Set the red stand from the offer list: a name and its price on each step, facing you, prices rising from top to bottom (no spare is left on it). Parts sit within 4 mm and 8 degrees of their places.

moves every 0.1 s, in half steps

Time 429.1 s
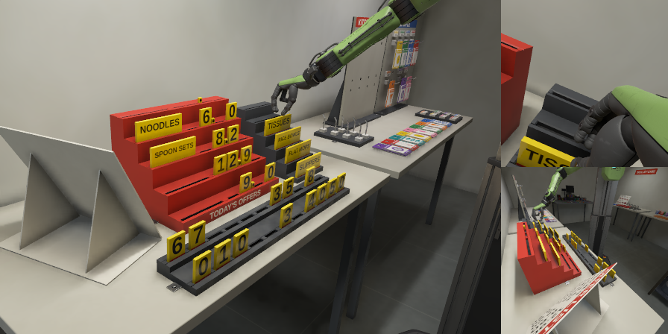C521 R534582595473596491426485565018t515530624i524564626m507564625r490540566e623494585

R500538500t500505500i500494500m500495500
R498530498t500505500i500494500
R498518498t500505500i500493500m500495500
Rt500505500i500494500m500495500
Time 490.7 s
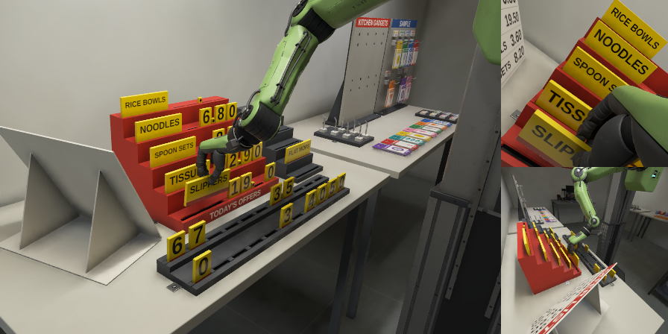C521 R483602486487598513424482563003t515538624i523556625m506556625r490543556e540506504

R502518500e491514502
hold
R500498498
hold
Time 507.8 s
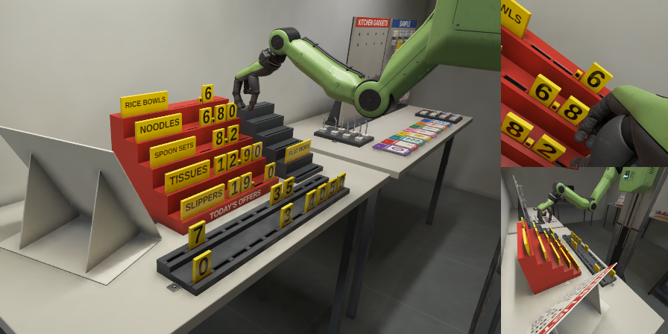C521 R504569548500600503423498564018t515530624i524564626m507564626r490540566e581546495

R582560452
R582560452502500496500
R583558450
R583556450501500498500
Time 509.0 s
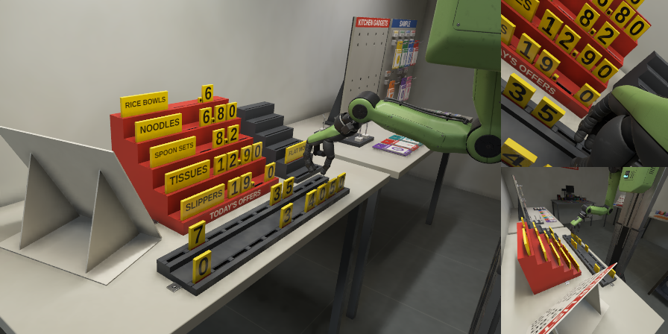C521 R558604517505600505422501563018t515530624i524564626m507564626r490540566e637560464

R532520481499500497500
R512510492
hold
hold
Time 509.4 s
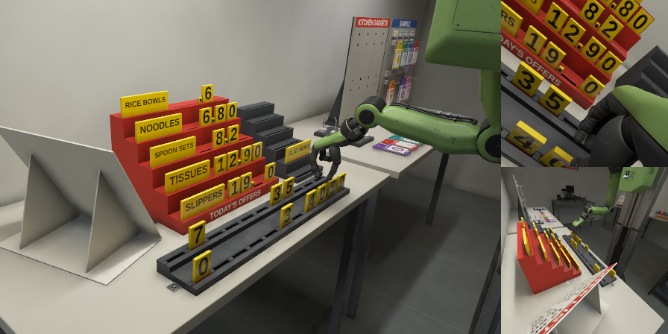C521 R561606515506600504422502563018t515530624i524564626m507564626r490540566e642559462

hold
R501510498499502502500
R501524498497502501500
R499534497
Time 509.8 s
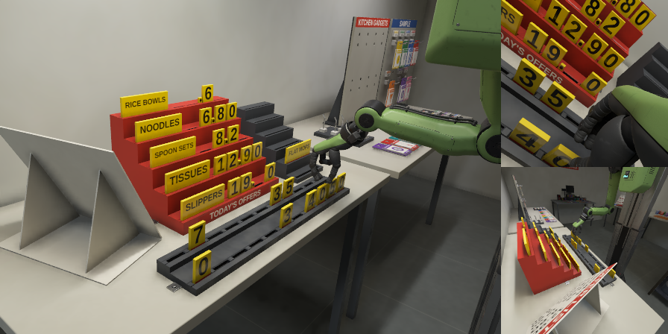C521 R561609515505600503423502563018t515530624i524564626m507564626r490540566e642559462

R498540499t500504500i500494500m500495500
R500536500t500505500
R500528500t500505500i500493500m500494500
R501516498t500505500i500493500m500494500
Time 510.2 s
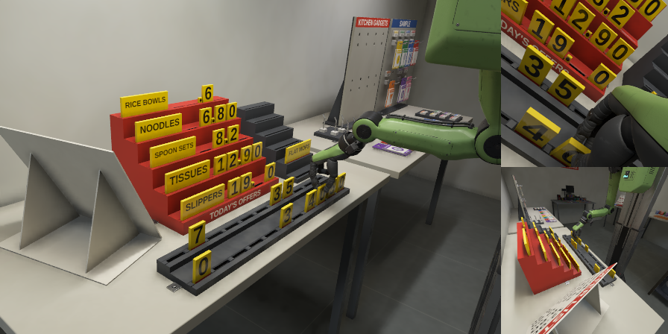C521 R561616515505600503422502563009t515535624i524558626m507559626r490540566e640559461

Rt500505500i500493500m500494500
R500500500500500500500t499500500i500498499m500494500
R500498500t500504498i499496498m499498499
R500484500t501511496i498494497m499497497r500500498
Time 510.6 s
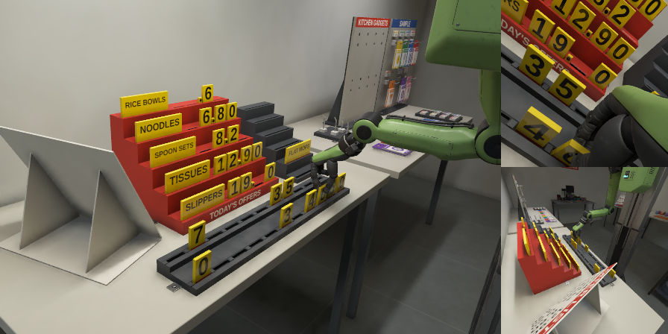C521 R561616514505600503422502563005t515534625i524554626m506554626r490540566e640559461

R497466501t502518494i498493497m499496496r500500497
R485458511502502501500i498492497m500495497
R467456523t502515495m500494497r500500497
R450452538r500500497
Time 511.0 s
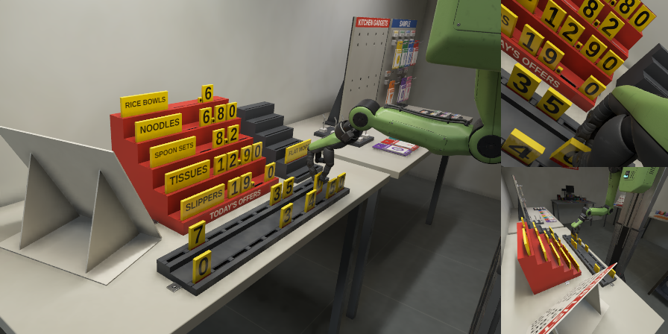C521 R556607518505600504423501564003t515537624i524554626m507556625r490540562e638559464

R437446550503502499500
R431442554r500500497
R429442553502500501500
R431442554502500501500r500501497
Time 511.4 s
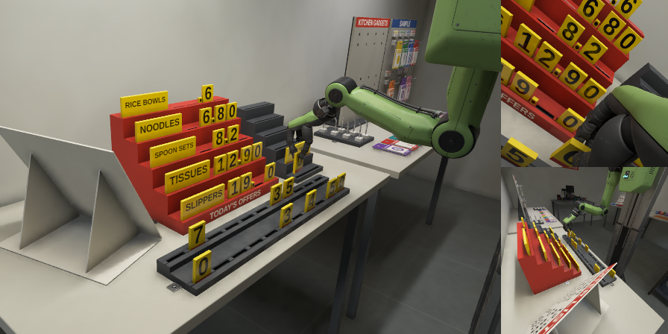C521 R542596529505600505424500564003t515537624i524554626m507556625r490540559e623561473

R431442554502500501500
R431440554502500501500
R432442555r500501499
R432440555
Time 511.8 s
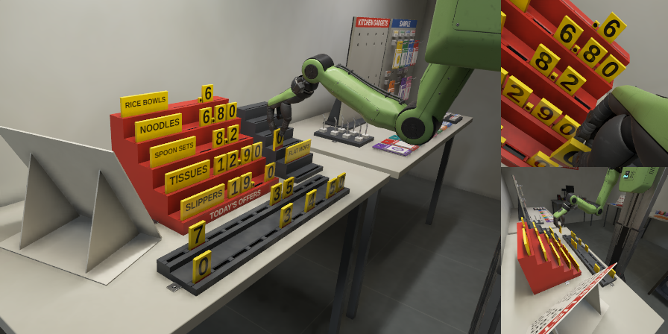C521 R527583541505600506424500565003t515537624i524554626m507556625r490542557e605558485

R433440553
R431438552r500501499
R431438552
R433436553
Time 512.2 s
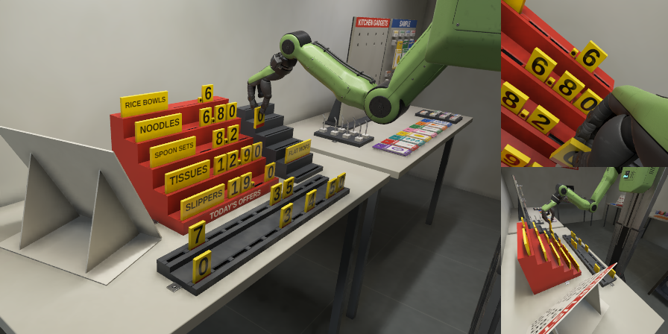C521 R512570552505600506424500565003t515537624i524554626m507556625r490543556e588549495

R434436551
R434438551
R433442553501500503500
R430450556500500504500
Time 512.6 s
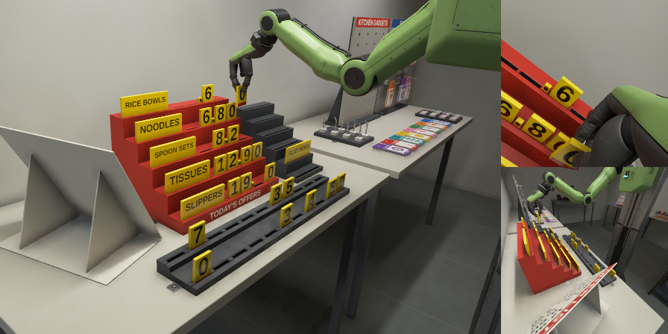C521 R498557563504600506424500565003t515537624i524554626m507556625r490543556e573536504

R430462556500500504500
R436478552502498505500
R445490545504498506500
R461498532
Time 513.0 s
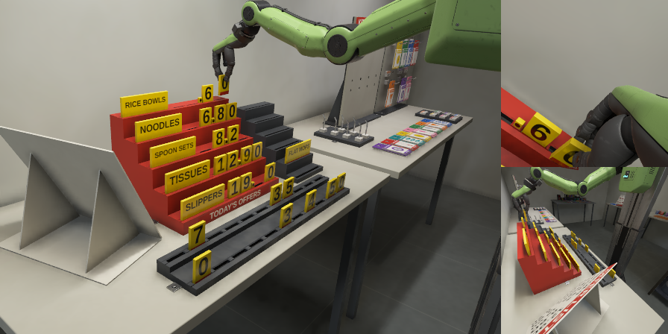C521 R485553573501600507423497564003t515537624i524554626m507556625r490543556e562519511

R475500520503500503500
R487500510
hold
hold
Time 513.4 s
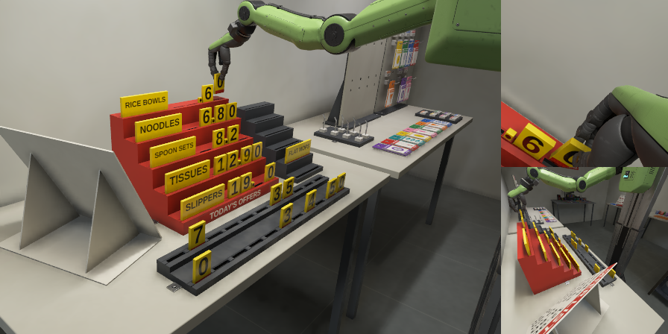C521 R482553575500600507423495564003t515537624i524554626m507556625r490543556e560513513

hold
hold
R501504503497504501500
R501508503494506500500
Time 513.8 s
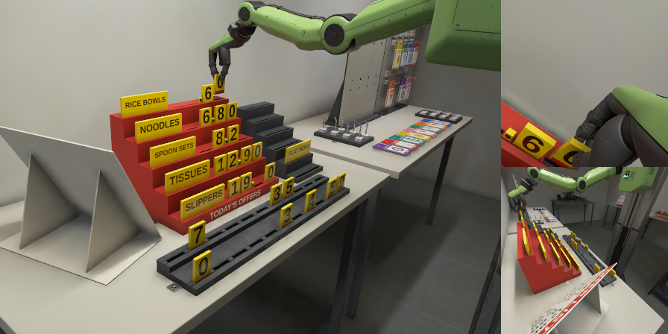C521 R483554575500600506424496565003t515537624i524554626m507556625r490543556e560513513

R499512502494506500500
R500516500
R500518500498502499500
R500516500
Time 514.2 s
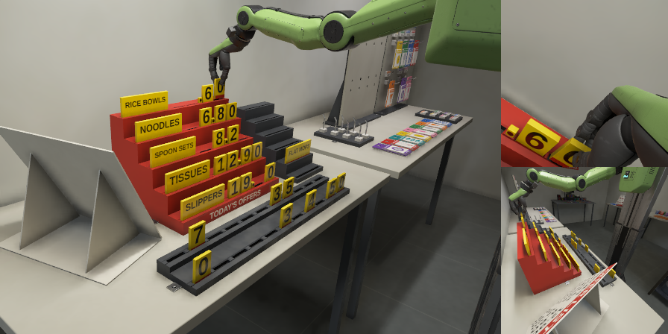C521 R483557575500600503426498567003t515537624i524554626m507556625r490543556e559511513

R500510500
R500512500
R500516500
R501518498
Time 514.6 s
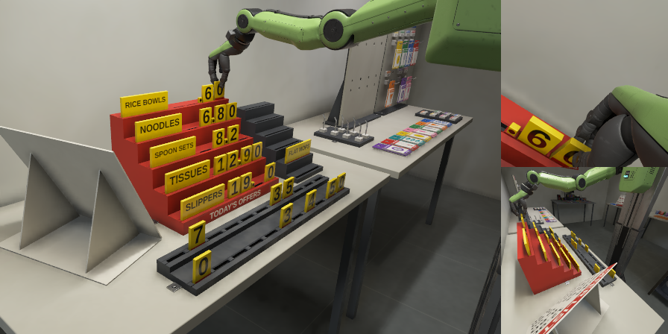C521 R483560575500600503426498567003t515537624i524554626m507555625r490543556e559511513

R500516500
hold
hold
hold
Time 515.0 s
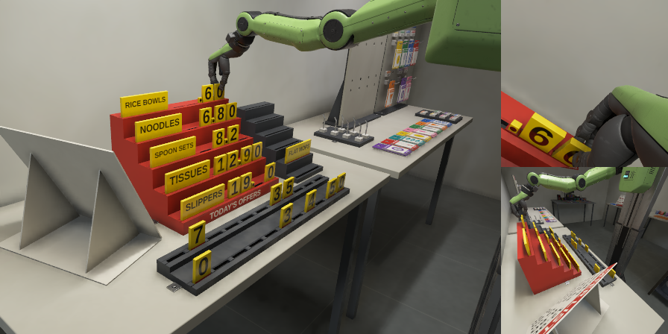C521 R482561575500600503426498567003t515537624i524554626m507555625r490543556e559511513

Rt502507498i499496499m499497499
R500500500t501500500i500499500m500499500
Rt500498500i500501500m500501500
Rt500497500i500503500m500503500
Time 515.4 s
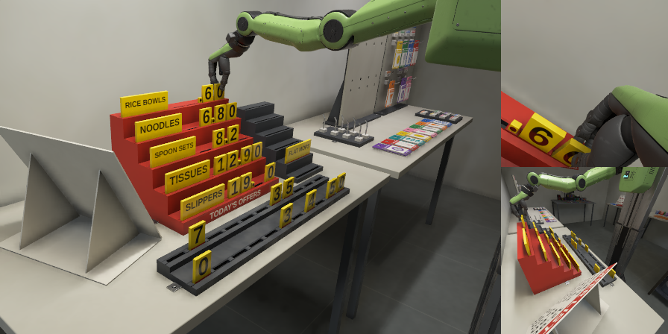C521 R482561575500600503426498567006t515535625i524555626m507556626r490543556e559511513

Rt500497500i500504500m500504500
Rt500495500i500509500m500506500r500499502
Rt500497500i500507499m500505500r500499505
Ri500504499r500497507
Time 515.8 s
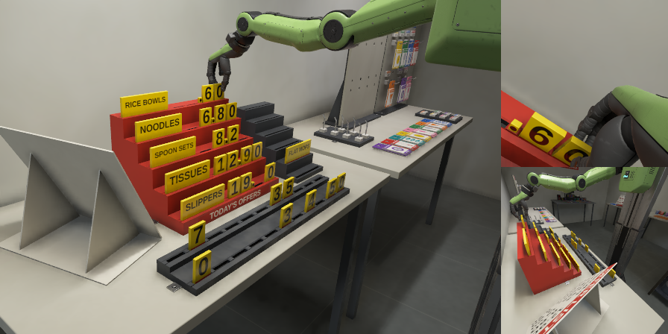C521 R483561575500600503426498567017t515530624i524563626m507563625r490542559e559511513

Rr500498506
Rr500499505
hold
R500498500
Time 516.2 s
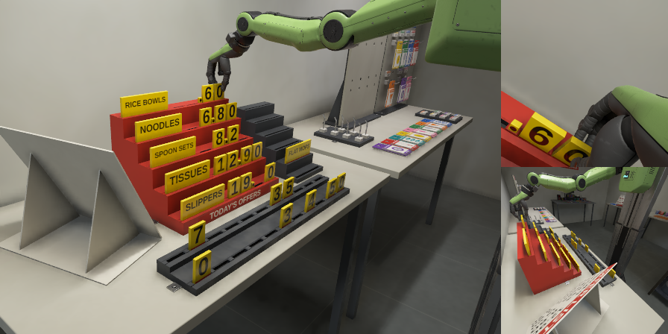C521 R483561575500600503426498567018t515530624i524563625m506563625r490540565e559511513

R500488500r500500501
R500470500
R507460499
R519464495502502501500
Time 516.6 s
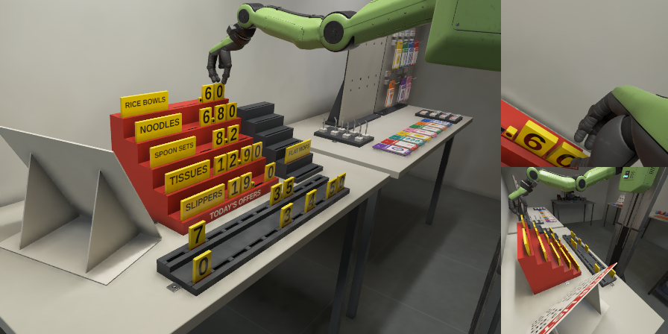C521 R483556575500600503426498567018t515530624i524563625m506563625r490540566e559512513

R539480488504502502500
R555498481506504502500
R568518476507504503500
R579538472510504502500
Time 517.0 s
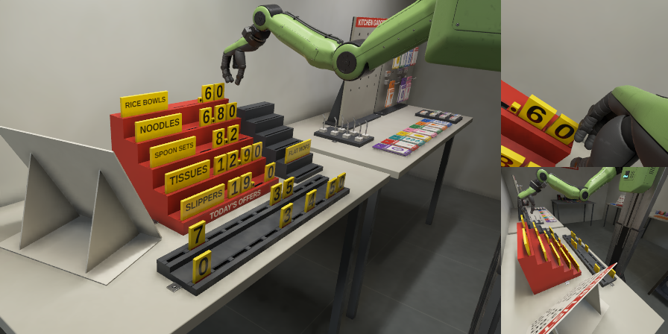C521 R496556571499600509428493569018t515530624i524563625m506563625r490540566e569528510

R585552467510504502500
R585558466509504504500
R585558466509504504500
R585558466507504503500
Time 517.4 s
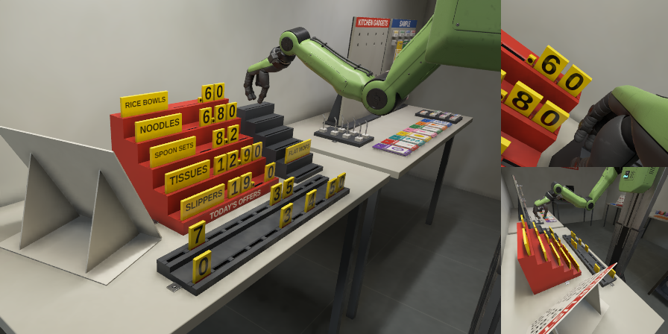C521 R514568564496599516430486570018t515530624i524563625m506563625r490540566e588546502

R585556466507502503500
R585556466507502503500
R585556466507500503500
R586554464507500503500
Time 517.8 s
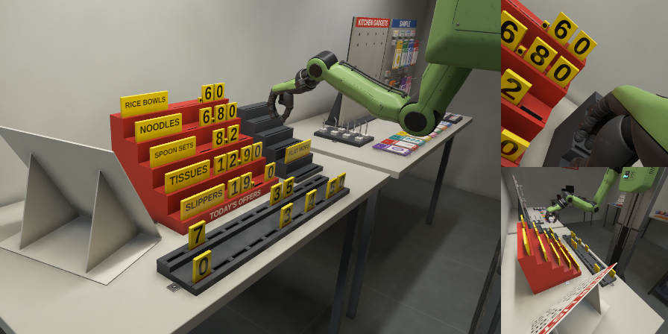C521 R532580557494597522431480570018t515530624i524563625m506563625r490540566e610555495

R588554465506500502500
R589554463504498502500
R587552462503496503500
R587550462503496503500
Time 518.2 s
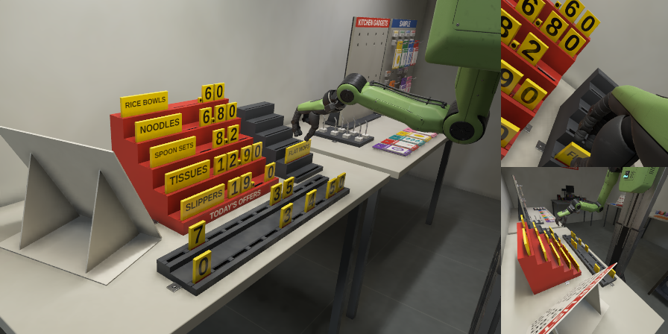C521 R549589551492597524431477568018t515530624i524563625m506563625r490540566e635556488

R588550465501494503500
R590550465499492502500
R588548465497492501500
R583546465495490502500
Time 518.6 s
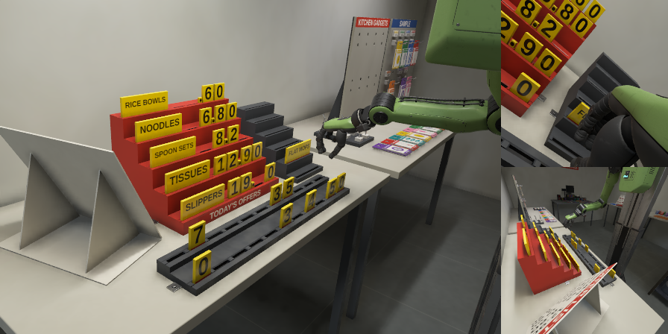C521 R570601542488597523427476564018t515530624i524563625m506563625r490540566e657549485

R573538469495490502500
R557528476496492500500
R535518484
R516510493498498499500
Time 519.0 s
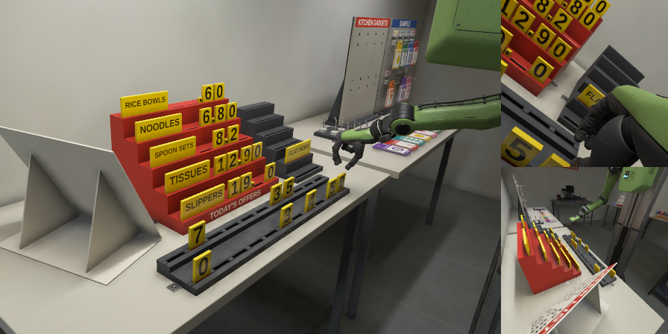C521 R580606538487597520424477561018t515530624i524563625m506563625r490540566e668541485

hold
hold
hold
R498510499500502500500
R496522498
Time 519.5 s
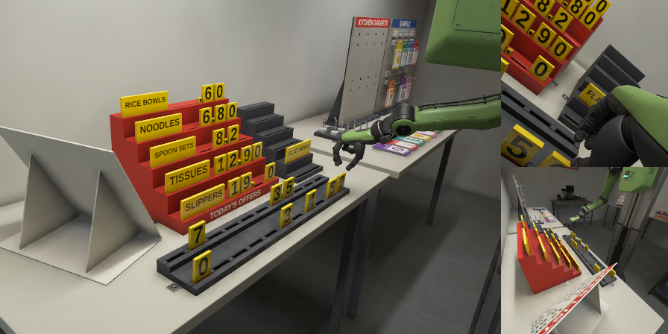C521 R580607538487597520424477561018t515530624i524563625m506563625r490540566e668542484

R498534499
R500538500500502500500t500504500i500496500m500496500
R500536500t500505500m500495500
R498528499t500505500i500496500m500495500
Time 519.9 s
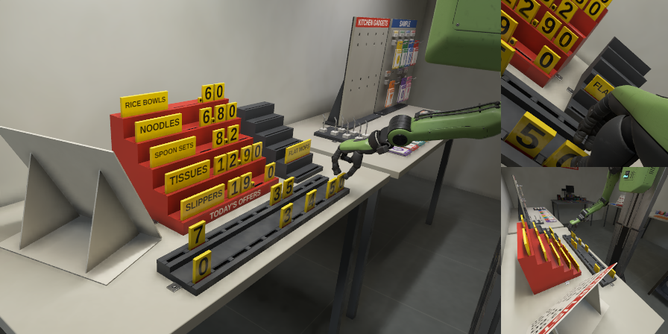C521 R580614538487597520425477562015t515532624i524562625m506562625r490540566e664545481

R498516499t500505500i500495500m500494500
Rt500504500i500495500m500495500
Ri500495500m500494500
R503498499t500501499i499499500m500498499
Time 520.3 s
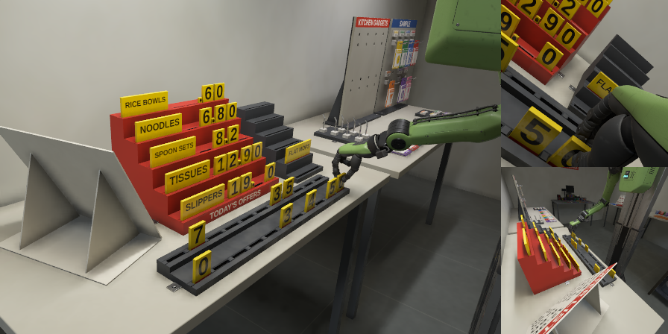C521 R580616538487597520425477562005t515536625i524556626m507556626r490540566e663547480

R502484501t501507498i499498499m499497498
R497468501t501514495i498496498m499495496r500500497
R479458509502500501500t502517494i499494497m499493496
R457458515504502500500t501515495r500500497
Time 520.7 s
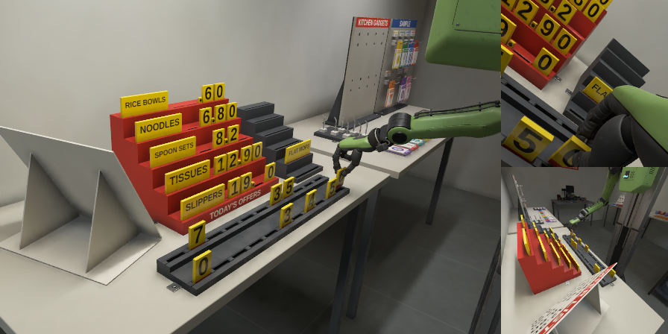C521 R578611538487597520425477562003t515537624i523556625m506555625r490540564e665545482

R434456523505504498500r500500497
R420456528505506498500r500500497
R412454531505506498500
R412454531504504500500r500501497
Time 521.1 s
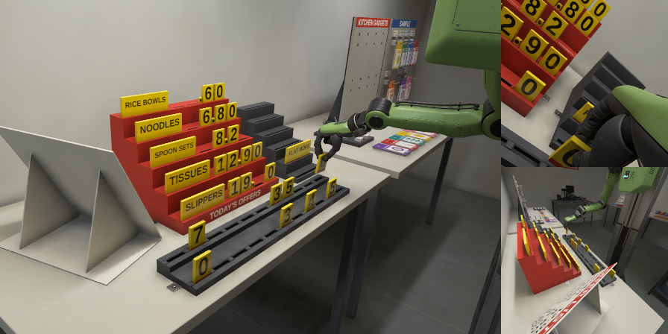C521 R565603543489596524427476564003t515537624i524556625m506555625r490540561e651552483

R412452531503502499500
R414452530503502499500
R414452530501502498500r500501498
R414454530499500497500
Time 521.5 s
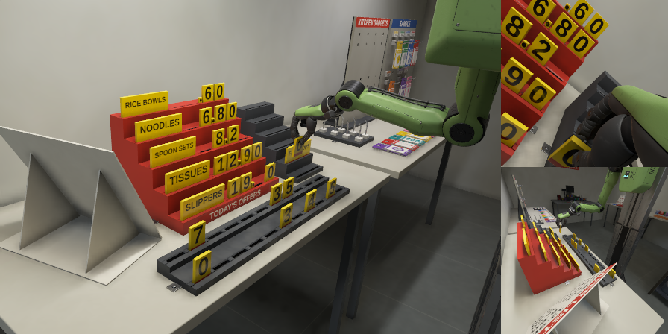C521 R544592551490596526428475565003t515537624i524556625m506555625r490541558e631557486

R413452529
R411454528498498499500r500501499
R408460523496496498500
R406468518494496500500
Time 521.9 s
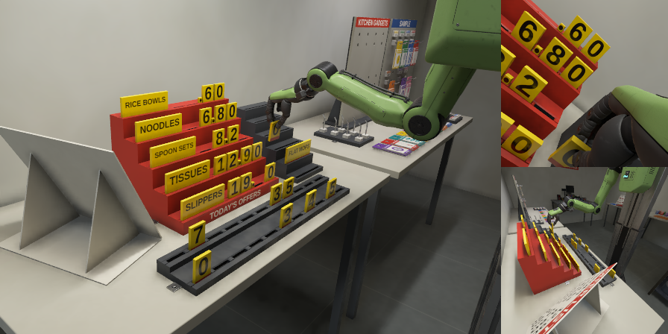C521 R526582556491597524426478564003t515537624i524556625m506555625r490543556e609556491

R407478510492494499500
R412488505491494501500
R428492501491496501500
R449494499494496500500
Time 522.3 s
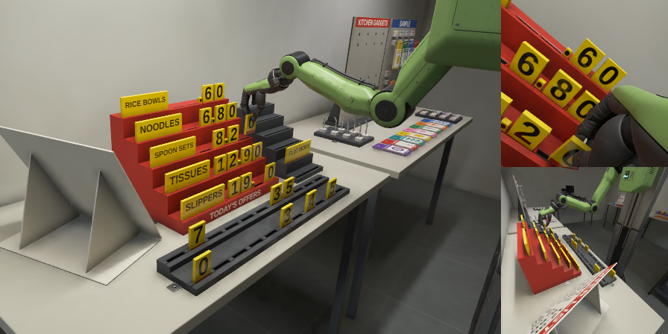C521 R509580558491598518424481563003t515537624i524556625m506555625r490543556e590551494

R475496498
R492500499
hold
hold
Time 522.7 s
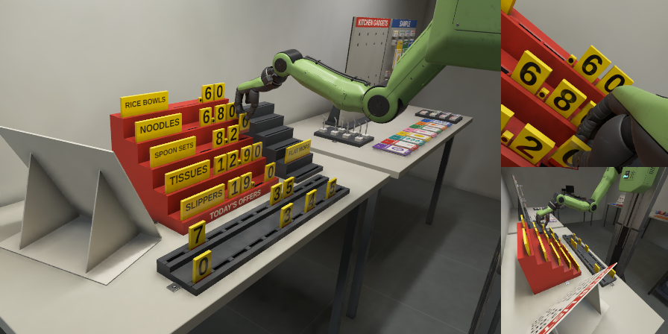C521 R504579558491598516423483562003t515537624i524556625m506555625r490543556e587549495

R498502499501498498500
R497506497500496494500
R497512497499496493500
R501518498500496496500t500514495m500494498
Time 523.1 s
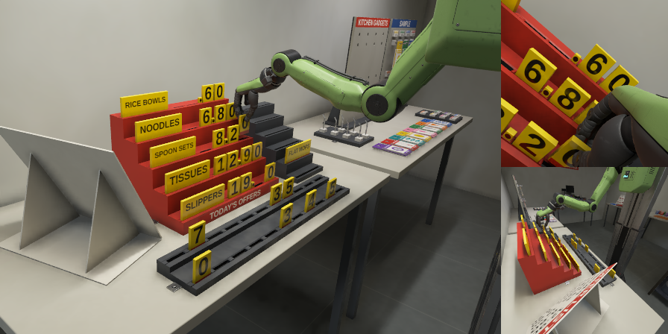C521 R504580557494599516421486560003t515537624i524556625m506555625r490543556e586548495

R500518500
R502516501
R500510500
R500512500
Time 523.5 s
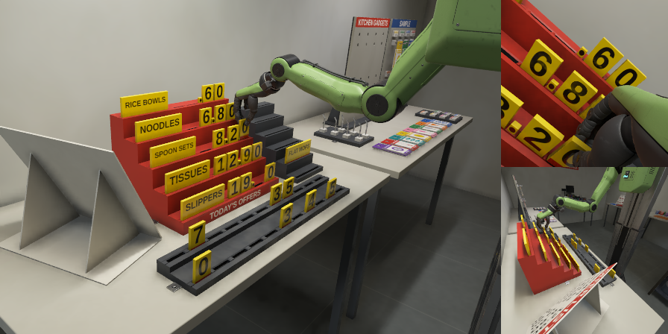C521 R504584557494599516421486559003t515537624i524556625m506556626r490543556e586549495

R500516500498500499500
R500518500
R501516498
R498510499
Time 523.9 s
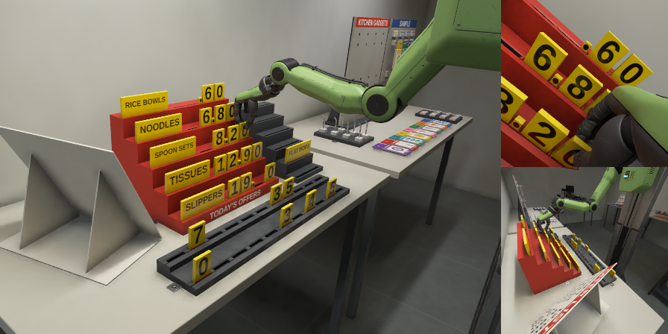C521 R504586557495599515421487560003t514538624i524556625m506556626r490543556e586549495

hold
hold
hold
hold
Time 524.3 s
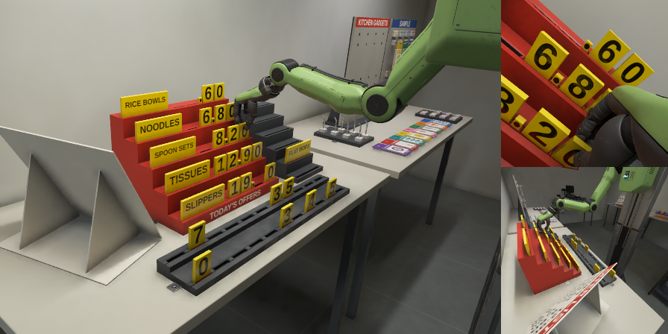C521 R504587557495599515421487560003t514538624i524556625m506556626r490543556e586549495

Rt502514495m499492496
R500498500
hold
hold
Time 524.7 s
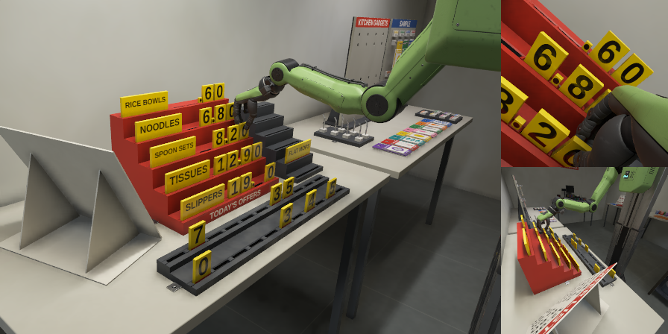C521 R504587557495599515421487560003t514538624i524556625m506556626r490543556e586549495

hold
Rt501507498i499497499m500496498
Rt499500500i500499500m500499500
R500498500t500498500i500502500m500502500
Rt500497500i500503500m500503500
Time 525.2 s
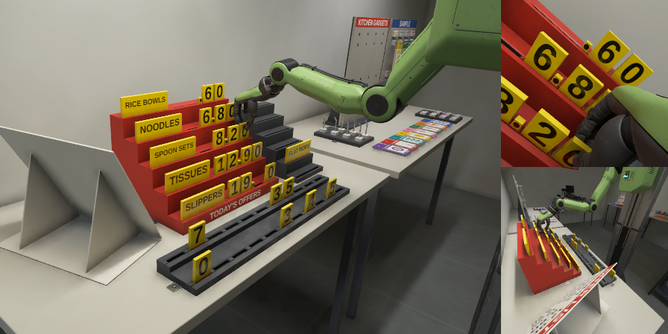C521 R504586557495599515421487560007t514536624i524557625m506557626r490543556e586549495

Rt500497500i500504500m500504500
Rt500495500i500505500m500506500r500499502
Rt501496500r500499505
Rm500503499r500497506
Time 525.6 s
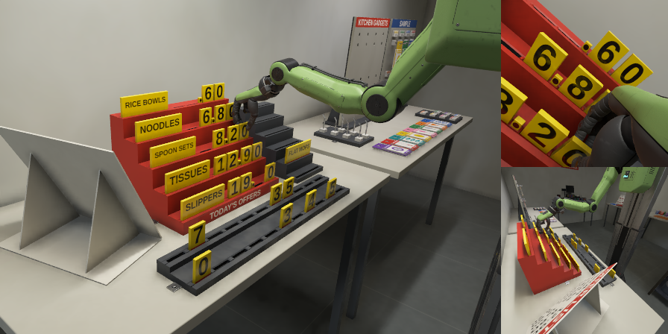C521 R504586557495599515421487560017t514531624i524562625m506563626r490542559e586549495

Rr500498506
Rr500499505
hold
hold
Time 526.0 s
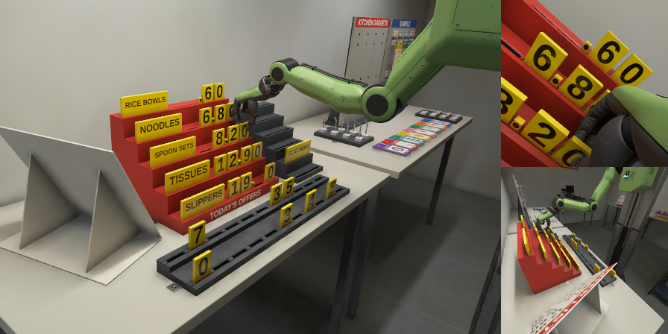C521 R504586557495599515421487560017t515531624i524563625m506563625r490540565e586549495

R500488500r500500501
R501468498r500500501
R507460488
R524466469497502501500
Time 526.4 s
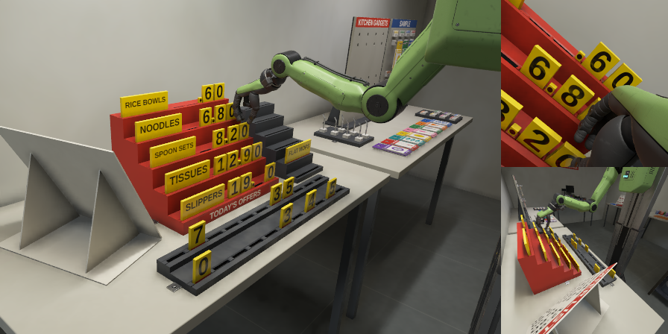C521 R505580555495599515421487560017t515531624i524563625m506563625r490540566e586549495

R542490446494502500500
R554518431492502499500
R560540423490500498500
R560550421490500498500
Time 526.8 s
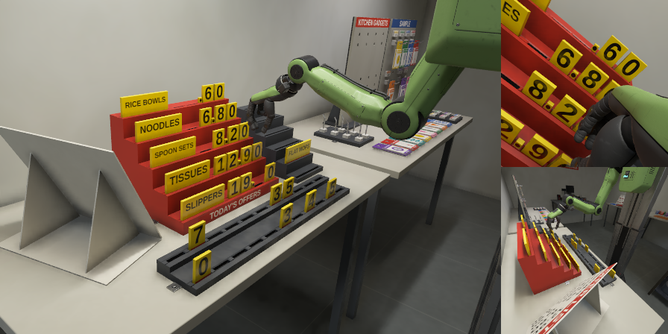C521 R516585541496599509421491561017t515531624i524563625m506563625r490540566e596556486

R560554421488500497500
R560556423488500497500
R560554423488500497500
R559550425488502497500
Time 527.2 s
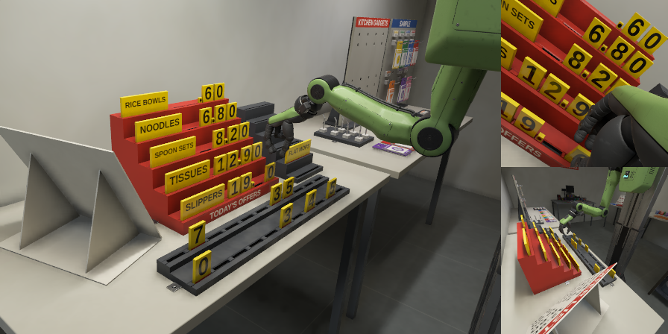C521 R528595526497600502422496562017t515531624i524563625m506563625r490540566e610561472

R550542436489502495500
R539534451493500497500
R524522469494500498500
hold
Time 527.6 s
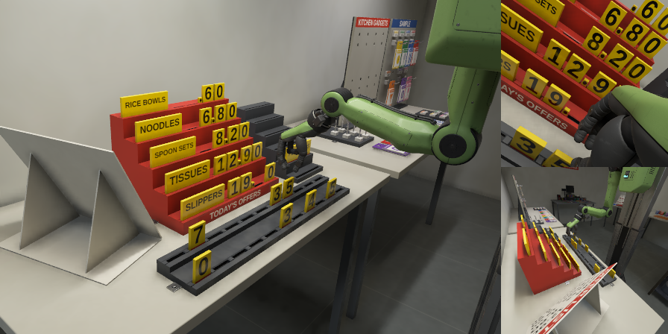C521 R537602515499600496422502563017t515531624i524563625m506563625r490540566e618562464

hold
hold
R500500500
R501502498
R501512498
